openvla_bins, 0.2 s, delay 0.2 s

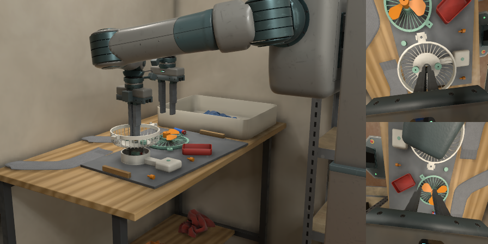R -58 -43 1813, 0 97 24, -79 -15 59, 36. L -169 42 1687, 0 97 24, 80 15 -58, 5. Base. Camera 569, 0 -97 -25

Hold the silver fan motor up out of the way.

128 128 128 128 128 128 72 128 121 126 128 128 128 0 128 128 128
